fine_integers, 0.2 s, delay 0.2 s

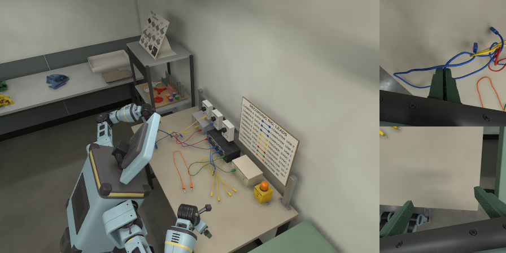R 385 -372 148, 33 9 -94, 26 -97 0, 110. L 457 462 119, 22 1 -98, 63 -76 13, 2. Base. Camera 91 -966 1310, 32 71 -63, 90 -44 -4
38506,-37165,14832,-30242,-3928,-5346,11000,45722,46245,11853,28703,10554,3241,248,0,0,0

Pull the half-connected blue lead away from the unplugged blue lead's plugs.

38505,-37179,14817,-30245,-3930,-5346,11000,46026,47392,12115,30032,6084,3655,46,10,-2,1
